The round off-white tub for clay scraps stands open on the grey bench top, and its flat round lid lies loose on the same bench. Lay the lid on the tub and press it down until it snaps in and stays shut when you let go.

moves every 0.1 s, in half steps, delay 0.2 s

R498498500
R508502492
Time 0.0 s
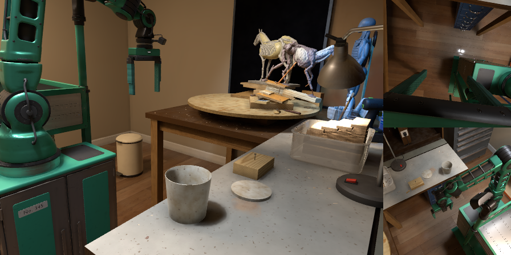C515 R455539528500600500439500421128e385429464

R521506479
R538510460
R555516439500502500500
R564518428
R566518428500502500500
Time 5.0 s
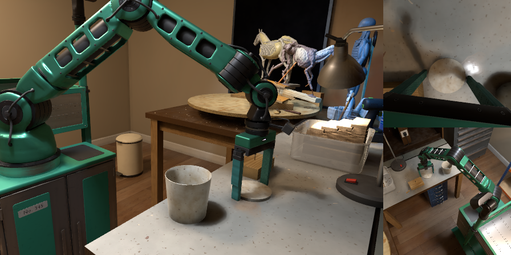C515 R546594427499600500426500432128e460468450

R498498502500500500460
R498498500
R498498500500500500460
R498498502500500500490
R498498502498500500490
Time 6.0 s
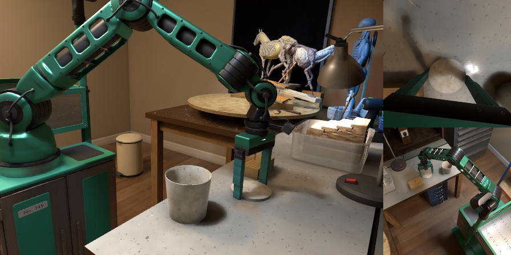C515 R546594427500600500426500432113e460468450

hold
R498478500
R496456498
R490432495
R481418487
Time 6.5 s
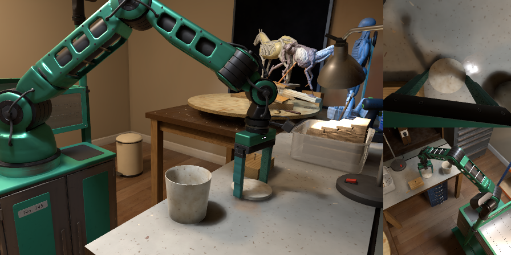C515 R546593427500600500426500432113e460467450

R471412476
R460414466
R449426455
R443440447
R437456444e481486475
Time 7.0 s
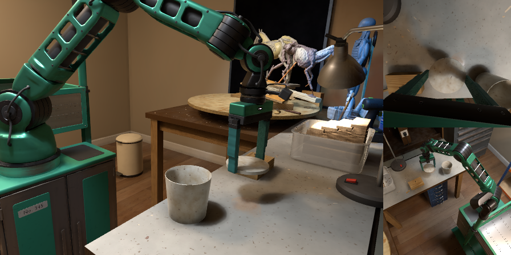C515 R539570420500600500426500432113e449457448

R430462438e483488477
R428474436e485492475
R428484434e490496473
R430492434e494500472
R434496440500500500500e501502474
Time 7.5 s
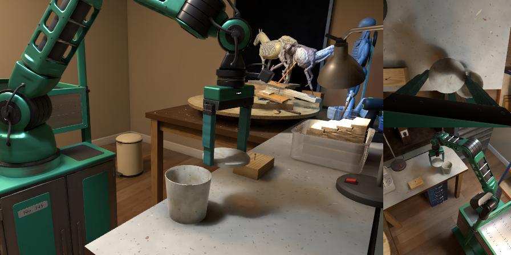C515 R521561403500600500426500432113e436447445

R445500453
R460500466
R479500483
hold
hold
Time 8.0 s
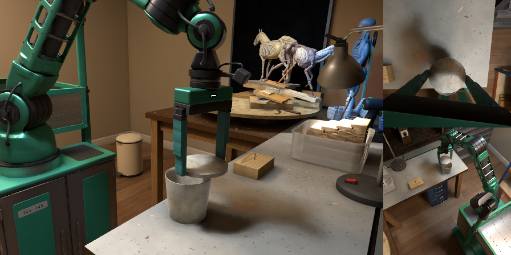C515 R507560389500600500426500432113e429443442

R498498502
hold
R492498508
R481500521
R472504532
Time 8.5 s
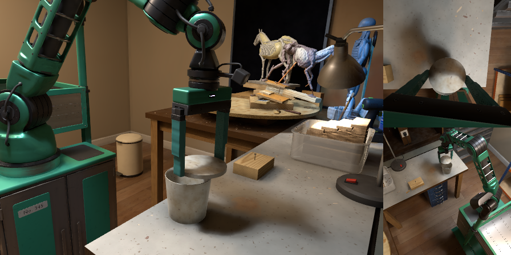C515 R507561389500600500426500432113e429443442

R468512534
R476520527
R485522517
R494522506
R496520502
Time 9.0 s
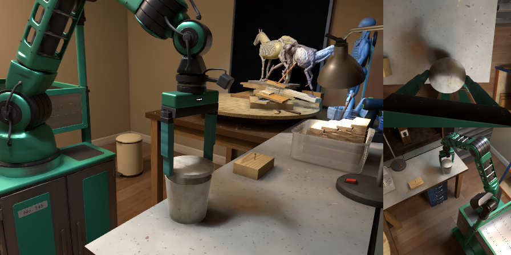C515 R501564396500600500426500432113e424440446

R498516502
R498514502
R498510502
hold
hold
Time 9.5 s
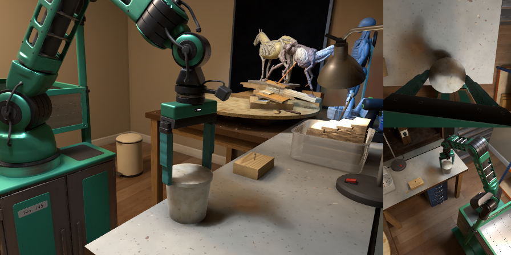C515 R501569397500600500426500432113e427441446

R498512502
R498518502
R498522502
R498524502
hold
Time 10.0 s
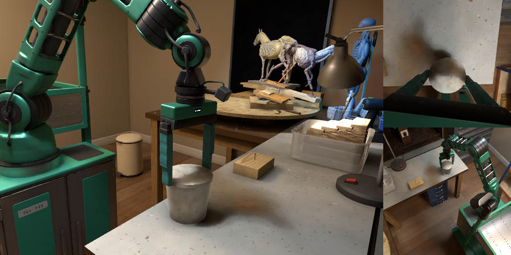C515 R501570397500600500426500432113e427441446

R498522502
R498512502
R498500502
R498490502
R498482502
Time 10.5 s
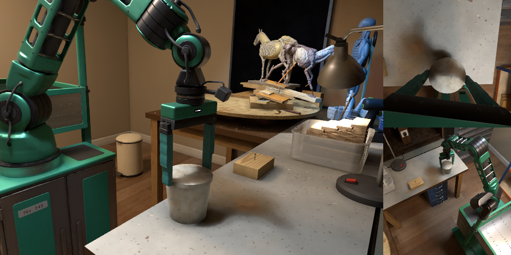C515 R501570397500600500426500432113e427441446

R498484502
hold
hold
R498504502
R498510502
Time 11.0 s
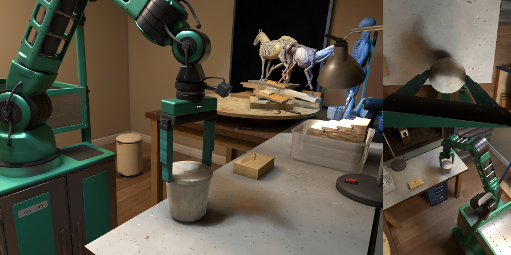C515 R501568397500600500426500432113e426441446

R498510500
R498504500500500500515
hold
hold
hold
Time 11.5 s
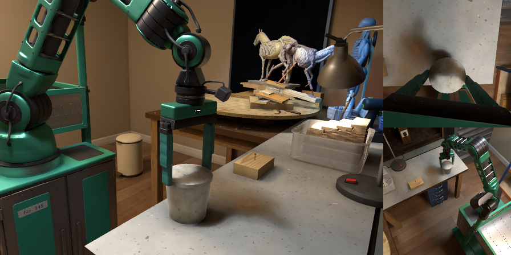C515 R501570397500600500426500432113e427441445

hold
hold
R498496502
R498482502
R496464502
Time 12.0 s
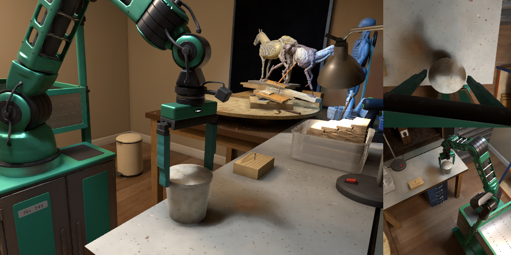C515 R501570397500600500426500432128e427441445

R492440504
R486424507
R479418511
R473422514e478490505
R473440514
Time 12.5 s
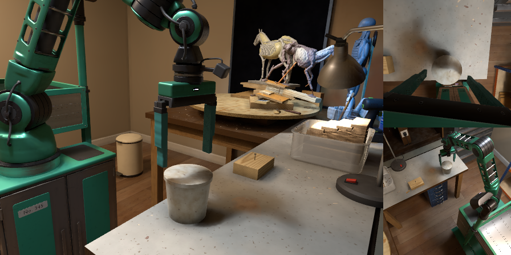C515 R499556397500600500426500432128e420438446

R479460511
R486478507
hold
hold
hold
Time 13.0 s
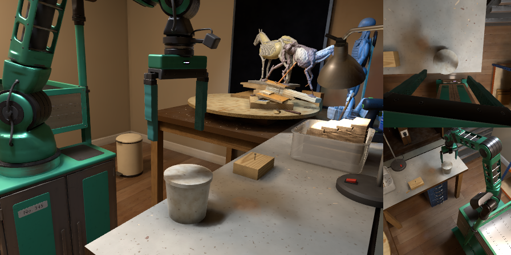C515 R494545400500600500426500432128e409433448

hold
hold
hold
hold
hold
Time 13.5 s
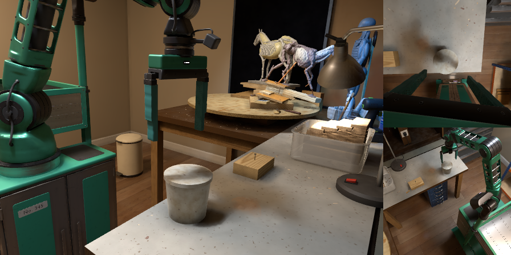C515 R494545400500600500426500432128e409433448

hold
hold
hold
hold
hold
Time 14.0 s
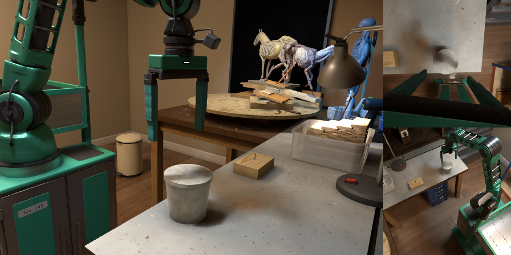C515 R494545400500600500426500432128e409433448

hold
hold
hold
hold
hold
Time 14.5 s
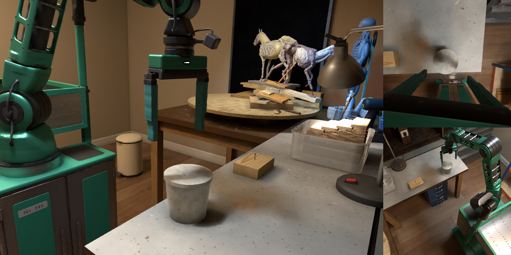C515 R494545400500600500426500432128e409433448

done
